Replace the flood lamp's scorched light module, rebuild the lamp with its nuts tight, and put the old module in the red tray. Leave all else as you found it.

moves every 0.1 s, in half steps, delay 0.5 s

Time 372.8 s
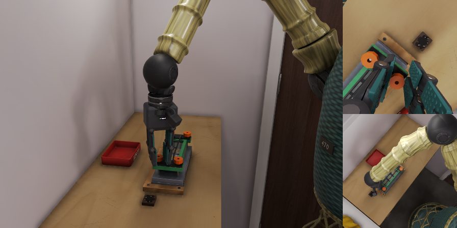C521 R496600430500600499401500483025e552454489

R490500519502618501500
R496500520502618501500
R498500521502612501500
R500500516502578501500
R501500507502532501507
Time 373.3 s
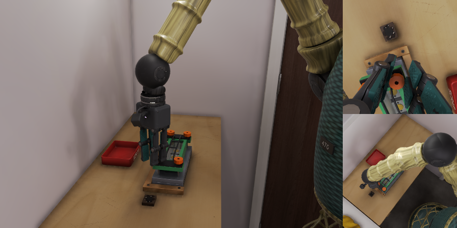C521 R491600431501600499440501580025e559449466

R499500497502464501500
R498500487504408502500
R499500481502384501500
R504500480502380501500
R510500481502382501500
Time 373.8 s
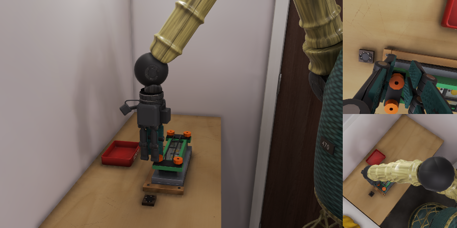C521 R490600436500600498534501594025e565449447

R514498483502382501500
R517498486500382500500
R518500492500382500500
R520502497500382500500
R519500499500388500500
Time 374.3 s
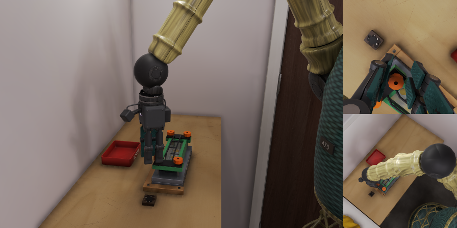C521 R490601433500600500462500592032e560449460

R513500500500422500500
R504500500500468500491
R495500497500536500500e504494480
R487500495500590500500
R482500499498616499500
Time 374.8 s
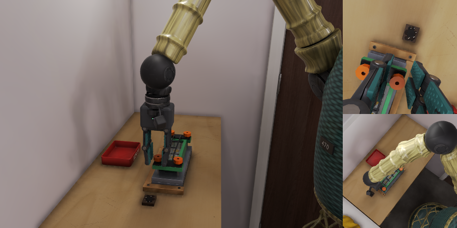C521 R495601430500600500400500507032e554453483

R482500504498622499500
R482500508500622500496
R483500514500618500500
R489500517502616501500
R491500520503618499500
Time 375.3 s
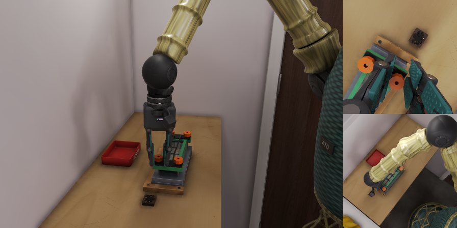C521 R494601430500600499401500513026e554452481

R495500522503620499500
R498500521503612499500
R500500516503578499500
R501500507503532499510
R499500497504466502507
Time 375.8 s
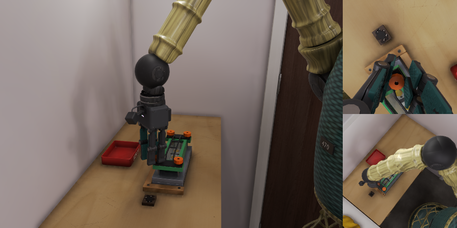C521 R490601432500600498459501591025e560449463

R499500486504408502500
R501500480502384501500
R504500480500380500500
R508498481500380500500
R511498483502380501500
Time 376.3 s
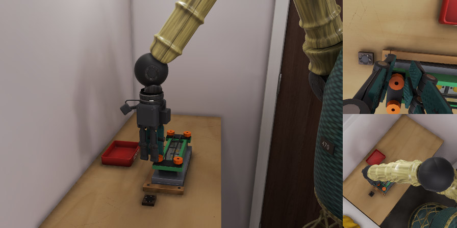C521 R490601436500600499537501593028e564449447

R517500486502382501500
R519500490500382500500
R521500495500382500500
R521500500500388500500
R513500500500424500500
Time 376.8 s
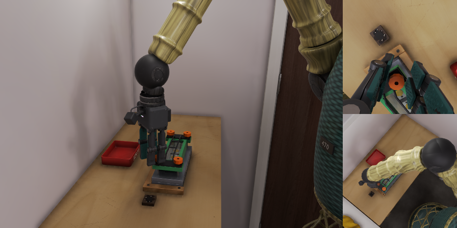C521 R491601432500600500443500582033e559449466

R504498500500468500490
R495500497500534500500
R486500497498590499500
R481500501498616499500
R481502506500620500500
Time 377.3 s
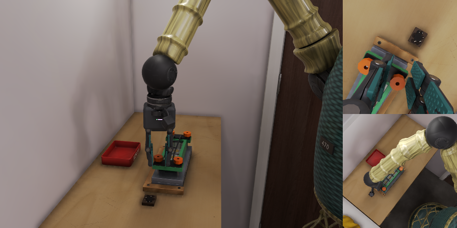C521 R496601430500600500401500486033e552455489

R483502511501622498496
R485502515501620498500
R489502517502620501500
R491500520502622501500
R498500521503622499500
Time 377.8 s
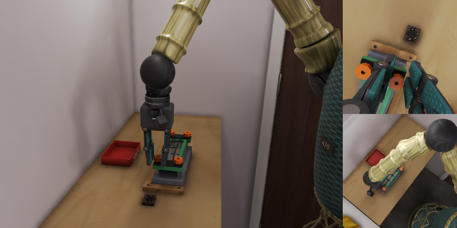C521 R494601430500600499403500525026e554452481

R500500521503612499500
R501500514504570500500
hold
R498500504502504501500
hold
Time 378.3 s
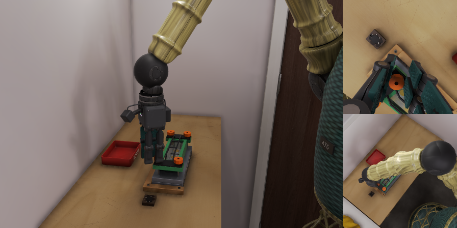C521 R490601434500600498491502600025e562449454

R499500502
R500500500500500500500
hold
hold
hold
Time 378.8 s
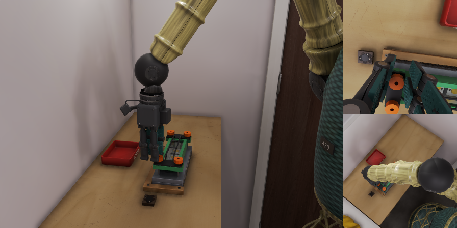C521 R490601436500600499533501594025e564449447

R501500503500504500510
R501500503500500500507
R498500495502460501500
R497500485502416501500
R501500482500392500500
R506500480500382500500
R509500482500382500500
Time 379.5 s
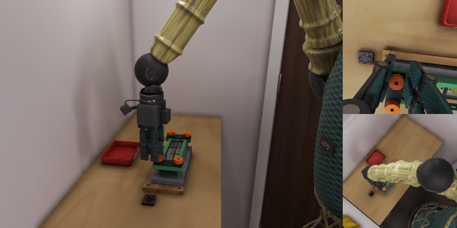C521 R490601436500600499534501594029e565449446

R512498482500382500500
R515500485500382500500
R518500492499382502500
R520500497499384502500
R521500500502388501500
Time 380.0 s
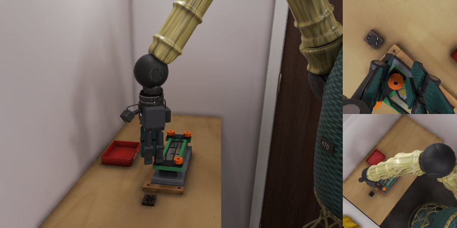C521 R490601433500600500462500592033e560449461

R513500500502422501500
R505500498500470500484
R495500497498534499500
R486500497498590499500
R481500501501616498500
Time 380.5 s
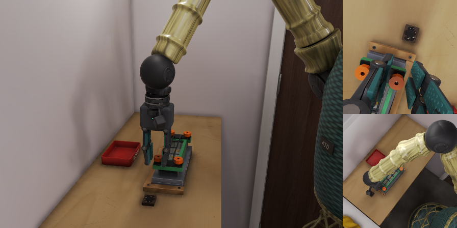C521 R494601430500600499400500507033e554453484

R482500504501620498500
R482500508500620500500
R483500514500620500490
R489500517502618501500
R491500520503618499500
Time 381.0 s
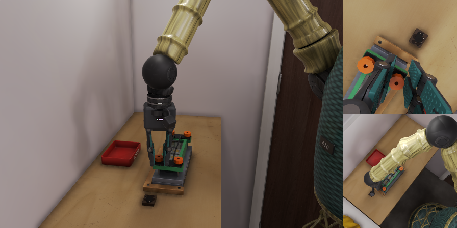C521 R495601430500600499400500503024e553453485

R496500520503618499500
R499500520503610499500
R501500514503578499500
R501500507503532499510
R497500496503464499509
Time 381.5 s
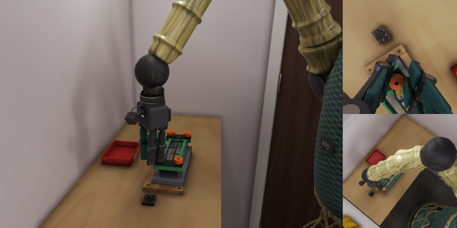C521 R490601433500600499470501595023e561449458

R499500486502410501500
R501500482502386501500
R504500480502380501500
R509500480500380500500
R513498484500382500500
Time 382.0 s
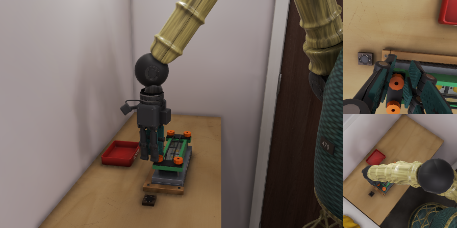C521 R490601436500600499537501593030e565449446

R517498489499382502500
R519500490499382502500
R519500494502382501500
R519500499502388501500
R513500500500422500500
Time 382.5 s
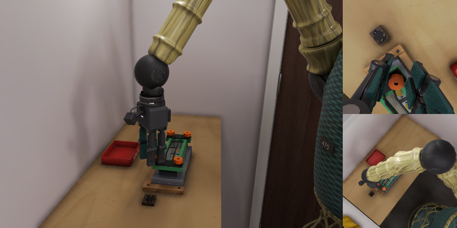C521 R491601431500600500434500575033e557450469

R506500501500468500484
R496500498501534498500e503494481
R487500495499590497500
R482500499498616499500
R480500503500622500500
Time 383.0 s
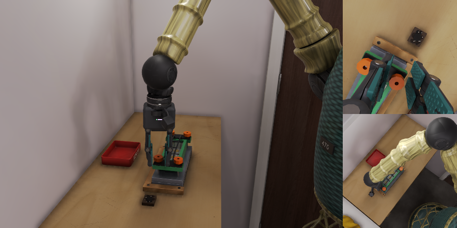C521 R496601430499600500402499479033e552455491

R482500508500620500500
R483500514500620500490
R487500516502618501500
R490500519502618501500
R494500520502618501500
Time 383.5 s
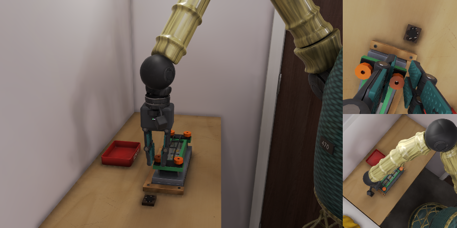C521 R494601430500600499403500526024e554452481

R499500520503610499500
R500500516503578499500
R500500509504532500510
R497500496504466502509
R498500487502408501500
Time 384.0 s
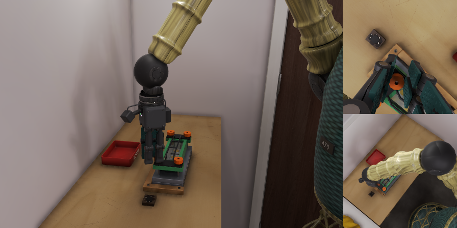C521 R490601433501600498481502598024e561449459

R501500482503384499500
R503500481502380501500
R509498480502380501500
R514498483500382500500
R516500488500382500500
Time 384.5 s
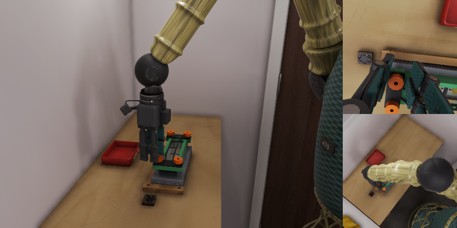C521 R490601436500600499526501596033e564449448

R518500492500382500500
R521500495500382500500
R522500498500388500500
R513500500500422500500
R504500500500468500484
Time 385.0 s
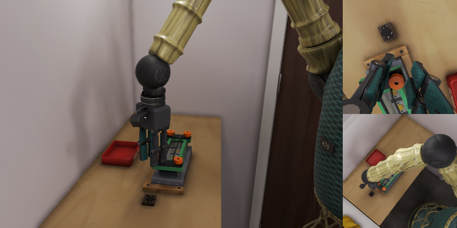C521 R492601430500600500419500559033e556451474

R495500497500534500500
R486500497500590500500
R482500499500616500500
R482500504500620500500
R482500508500622500500
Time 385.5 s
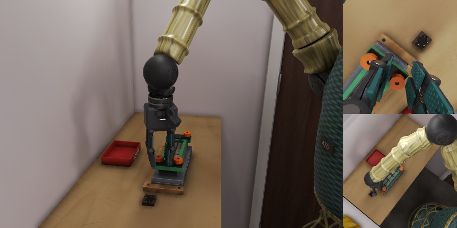C521 R496601430500600500404500472033e551456492

R483500514500622500490
R487500516500620500500
R490500519500620500500
R496500520500618500500
R499500520503612499500
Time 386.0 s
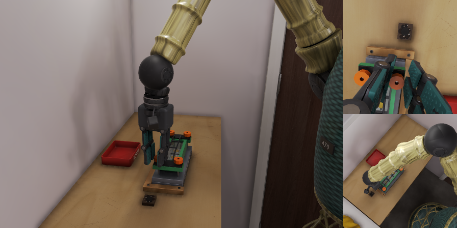C521 R493601430500600499411500546024e556451476

R500500513503570499500
R499500506503526499500
hold
hold
R500500500500500500500
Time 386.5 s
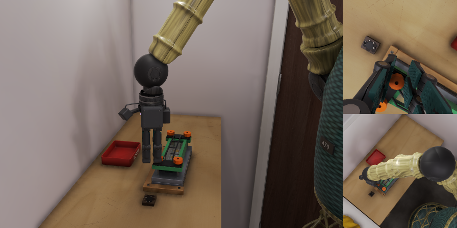C521 R490601435500600499512501599024e563449450

hold
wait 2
R499500502502504501510
R499500502502500501508
R498500495502462501500
R499500486502418501500
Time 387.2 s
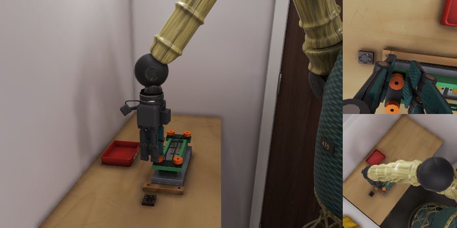C521 R490601436500600499533501594024e564449447

R500500484500396500500
R502500483500400500500
R503498490500438500500
R503498495500480500484
R500498500500512500500
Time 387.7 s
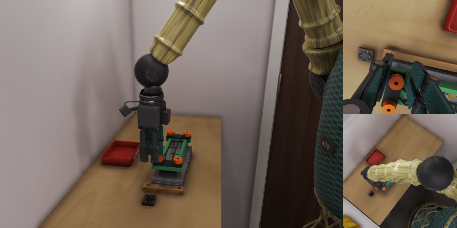C521 R490601435499600500516500599033e564449448

R498500504500530500500
R496500507500538500500
R496500507500538500500
R501500498500486500500
hold
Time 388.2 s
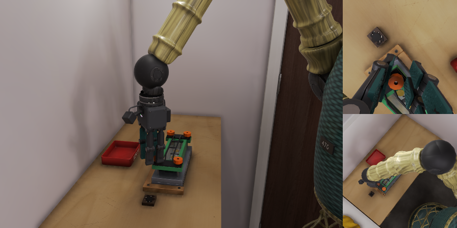C521 R490601432500600499460500592025e560449461

R501500498
R500500500500500500490
hold
R500500500500500500512
hold
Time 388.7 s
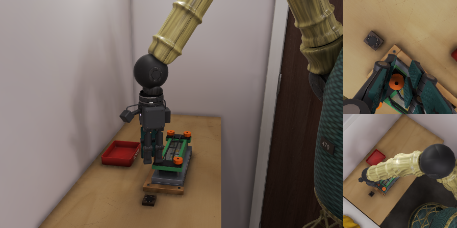C521 R490601433500600500469500595024e560449459

R500492500
R500478500
R507468499499502502500
R519466499499506502500
R537474499500512500500
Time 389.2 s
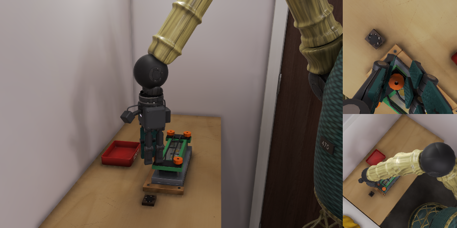C521 R490601433500600500468500595036e560449459

R557490499501518498503
R573504499501520498504
R581510498500524500500
R573508499500522500500
R555506500498516499500
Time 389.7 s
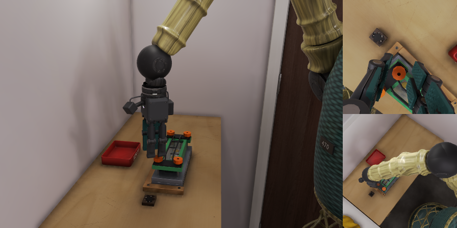C521 R492594433499600499472501596036e565446460

R530504500498508499500
R511502501
R502500501501500498500
hold
hold
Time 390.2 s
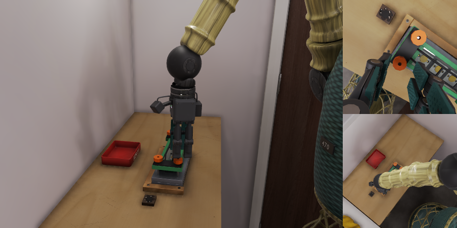C521 R511595432499600500491500600040e577440454

R499510497500506500495
R497520496500510500500
R496524495
R496520498
R500512500
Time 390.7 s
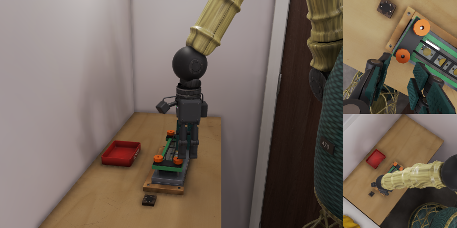C521 R514596432500600499493501600040e579439454

R502504501500500500482
hold
hold
hold
R499500497500508500500
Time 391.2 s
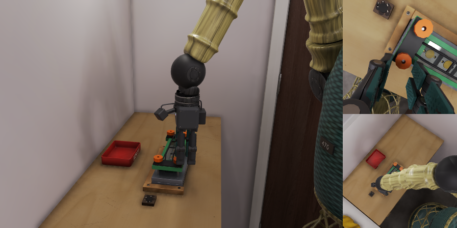C521 R513601432500600500497500600035e576441451

R498500492500546500490
R497500485500586500500
R493500483500600500500e524510426
R492500485500596500500e513510450
R490500488500592500500e500506479
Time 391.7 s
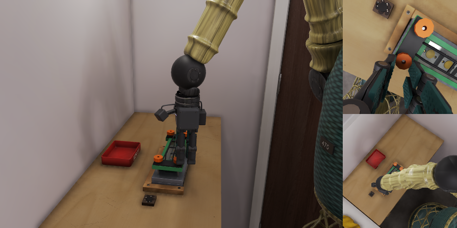C521 R513601432500600499499501600024e576442451

R488500489500590500500e490502502
R487500491498592499500e488504505
R485500494498594499500e489504503
R484500496498594499500e485502510
R485500499500594500500e487504507
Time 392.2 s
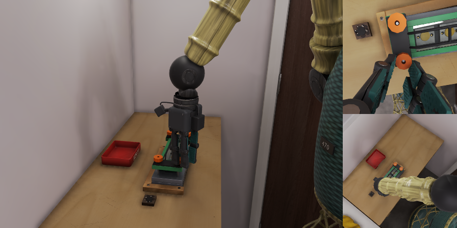C521 R512601428500600500568500573024e579444437

R483500502500596500500e489504508
R484500505499592502500e489502508
R488500505499570502500e490500510
R494500503499538502510e491498516
R504500497500480500508
